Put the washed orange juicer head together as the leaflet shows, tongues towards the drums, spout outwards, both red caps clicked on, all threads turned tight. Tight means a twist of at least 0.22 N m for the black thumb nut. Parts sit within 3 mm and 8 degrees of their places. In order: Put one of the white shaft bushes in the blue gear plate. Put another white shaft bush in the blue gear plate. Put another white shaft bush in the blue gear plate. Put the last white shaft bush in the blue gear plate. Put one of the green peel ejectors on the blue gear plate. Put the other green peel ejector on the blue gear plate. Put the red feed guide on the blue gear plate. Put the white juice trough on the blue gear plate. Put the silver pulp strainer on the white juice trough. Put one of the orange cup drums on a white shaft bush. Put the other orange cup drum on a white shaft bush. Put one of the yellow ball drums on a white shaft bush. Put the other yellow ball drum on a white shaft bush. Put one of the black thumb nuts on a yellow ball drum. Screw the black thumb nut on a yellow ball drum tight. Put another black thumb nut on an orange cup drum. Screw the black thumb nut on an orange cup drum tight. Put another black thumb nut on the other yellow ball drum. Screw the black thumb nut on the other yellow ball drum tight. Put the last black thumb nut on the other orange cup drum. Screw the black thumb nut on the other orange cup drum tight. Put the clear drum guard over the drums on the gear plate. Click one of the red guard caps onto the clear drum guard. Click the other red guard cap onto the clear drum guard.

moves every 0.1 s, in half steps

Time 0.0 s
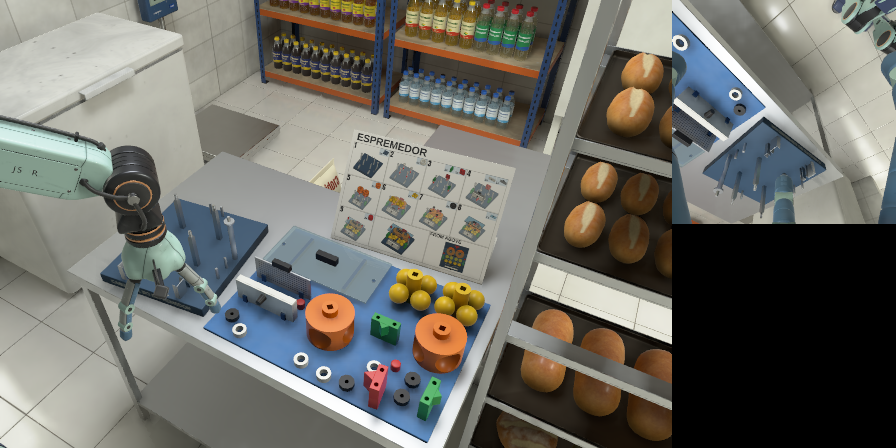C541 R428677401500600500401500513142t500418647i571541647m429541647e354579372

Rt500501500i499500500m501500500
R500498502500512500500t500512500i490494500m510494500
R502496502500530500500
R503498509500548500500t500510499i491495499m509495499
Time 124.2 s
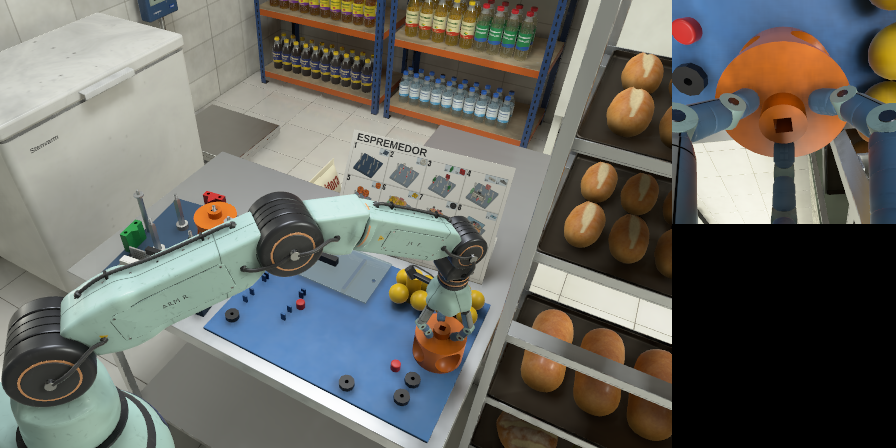C541 R555734433499600500592501539042t500471647i525514646m475515646e479641405

Rt500505500i496498500
Rt500502500
Rt500506498i492495497m508495498
Rt500514494i482489491m519489492
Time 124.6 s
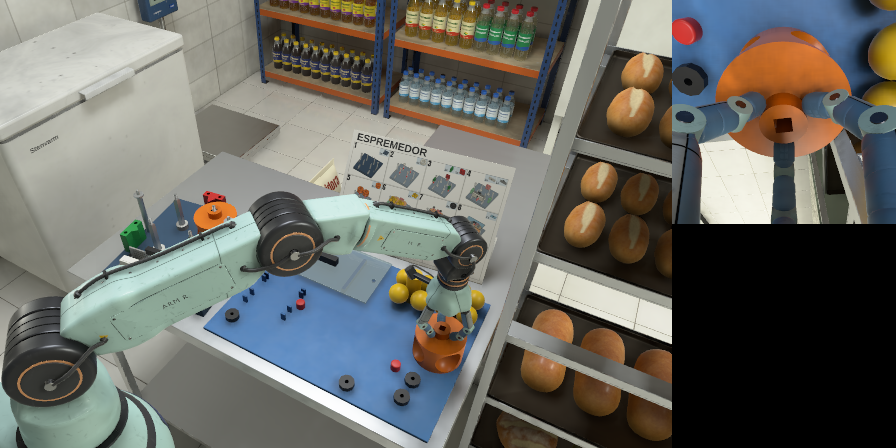C541 R555734433499600500592501539032t500477646i520512646m478513646e479641405

Rt500521490i475485485m526485486
Rt500517492i480488488m520489490
Rt500515493i481489490m518490491
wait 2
R498470502500498498500
R491440507
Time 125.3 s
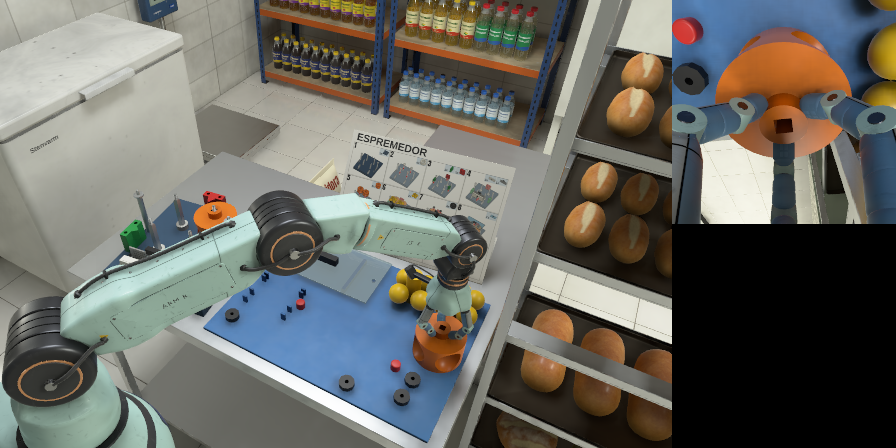C541 R555732433500600500592500540030t500478646i519511646m479512645e478639405

R471422517500498500500t500517492i479487487m521488489
R450418530t500520490i476486484m523487486
R432422541500498502500t500522488i473484482m526485484
R423432548t500522489
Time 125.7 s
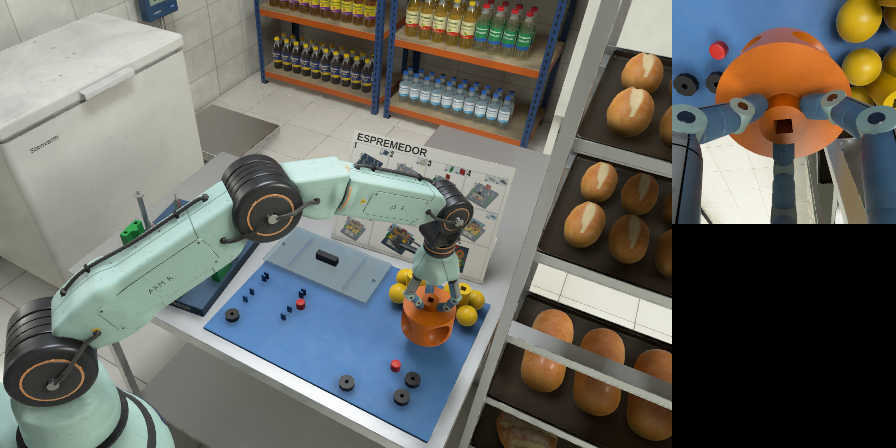C541 R545715439500600500591500541029t500478645i519511645m479512645e469623407

R416444551500498500500
R412450552t500521489i474484483
R410456553500498502500
R412460554
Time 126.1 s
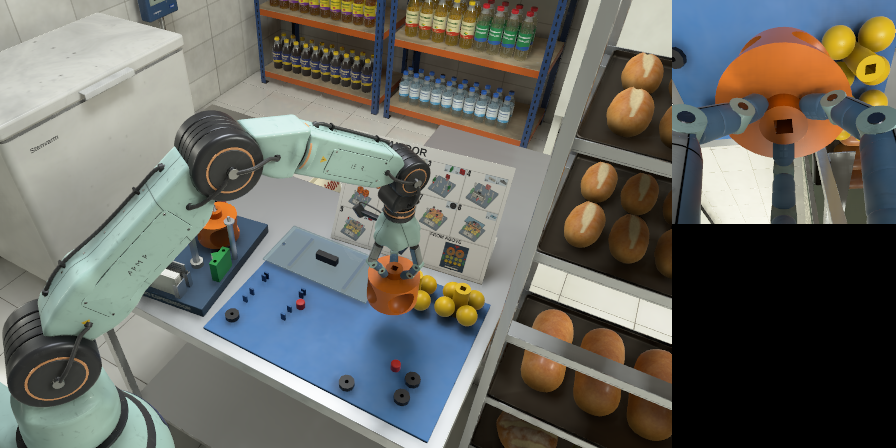C541 R526704450500600500591499542029t500478645i519511645m479512645e456608411

R409466555500498502500
R407468557
R407470557500498502500
R407472557
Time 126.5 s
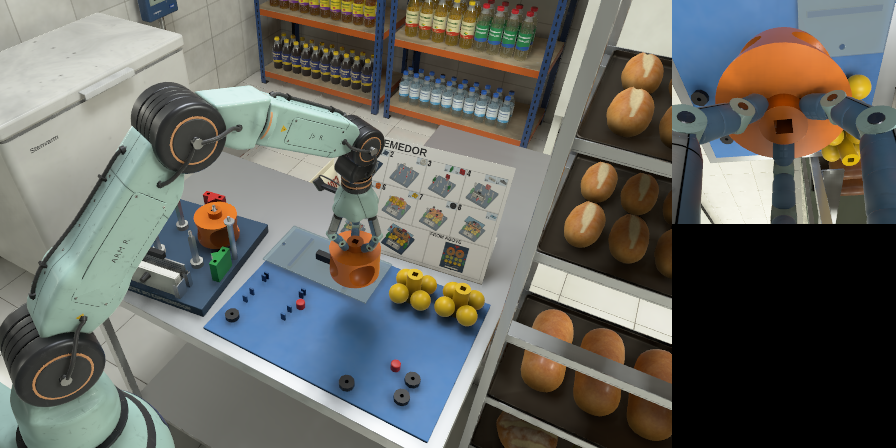C541 R506697463500600500590500543029t500478645i519511645m479512645e443599414

R407476557500498502500
R405478557
R405480557500498500500
R405480559
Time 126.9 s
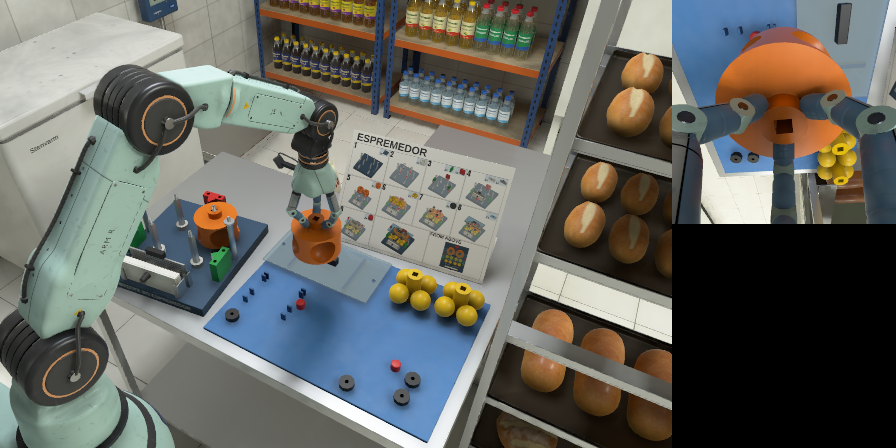C541 R485693475500600500590500544029t500478645i519511645m479512645e432594416

R407482557
R405484557500498502500
R407488557
R405488559502498502500
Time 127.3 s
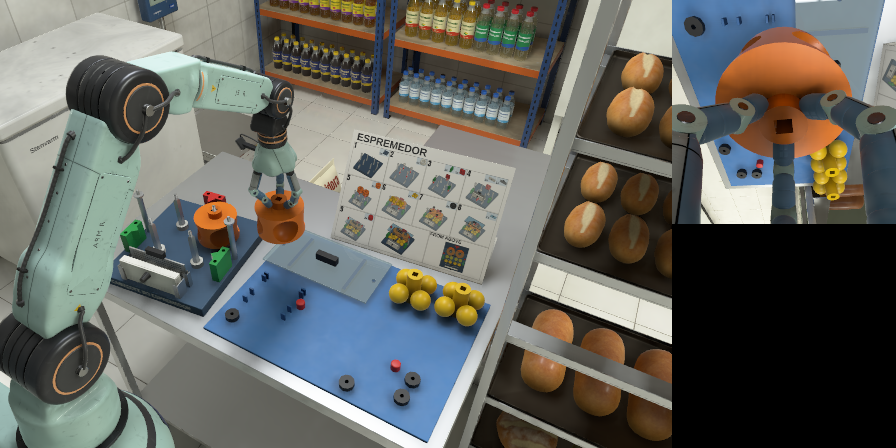C541 R464690488501600499589500545029t500478645i519511645m479512645e424592419

R403490558
R405490557
R405492559500498500500
R405494559
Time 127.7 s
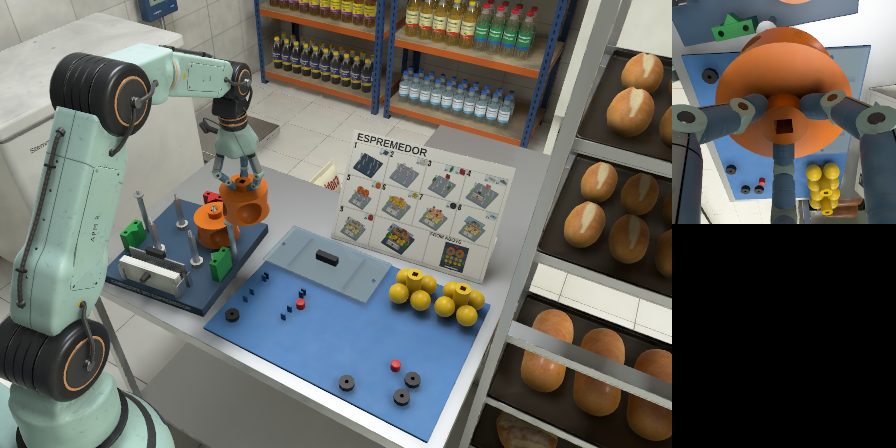C541 R443688501501600499589500546029t500478645i519511645m479512645e416593424

R405498557
R405498559502498502500
R405502559
R405504559502498500500
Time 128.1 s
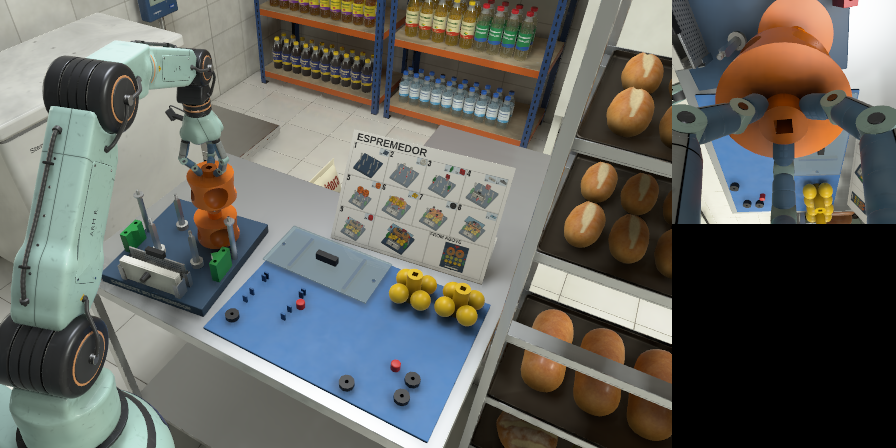C541 R422688514500600499588500547029t500478645i519511645m479512645e409598432

R405508559500498500500
R407514555500498502500
R414522552502496502500
R427528544502496500500
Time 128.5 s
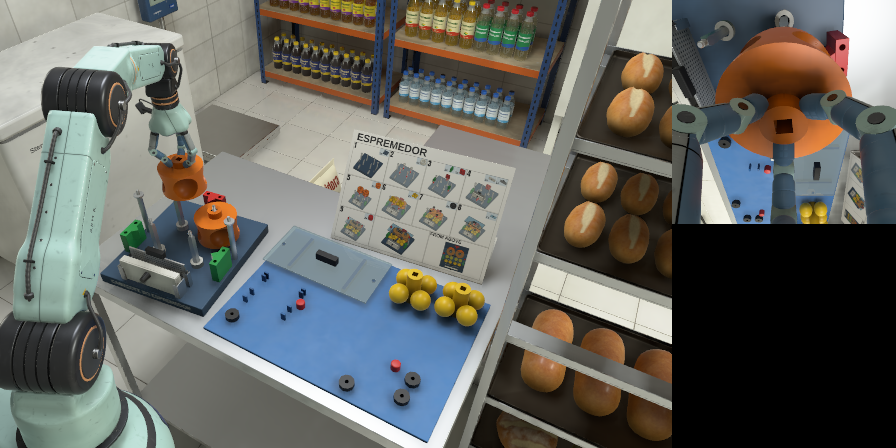C541 R401691526500600499587500549029t500478645i519511645m479512645e401607442

R453534528
R475534516502498500500
R491518507
R500504500
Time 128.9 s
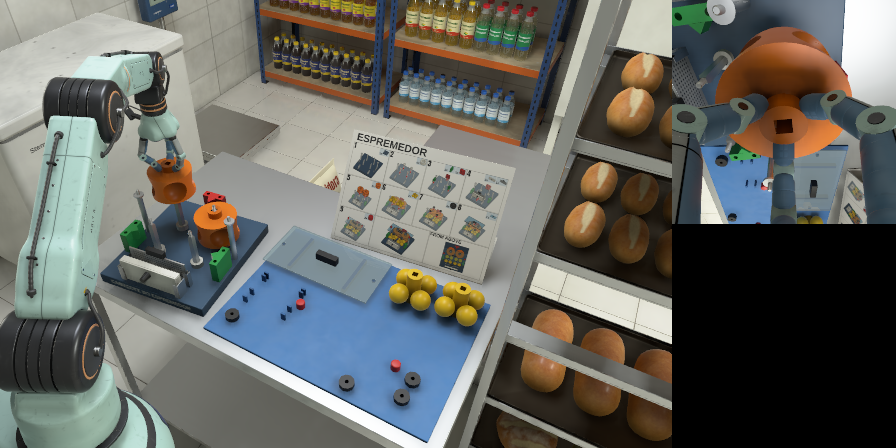C541 R394698530500600500586500551029t500478645i519511645m479512645e398612447

hold
hold
R500504500
R498510500500498502500
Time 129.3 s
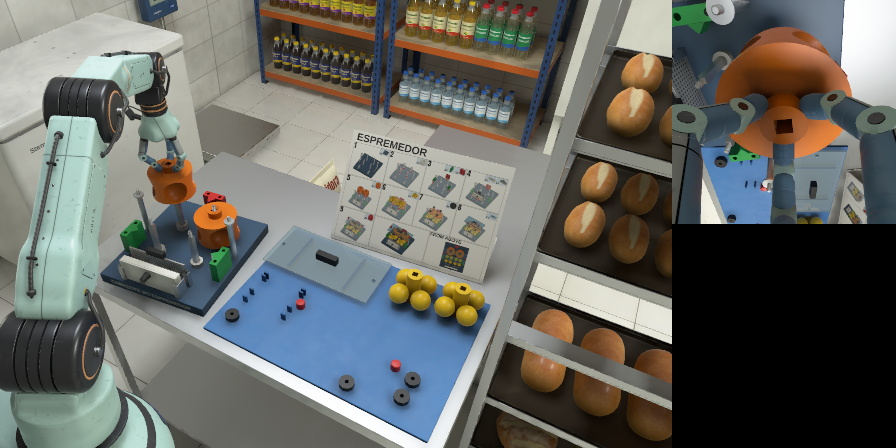C541 R394698530500600500586500551029t500478645i519511645m479512645e398612446

R498514500
R500516500
R500518500
R500518500
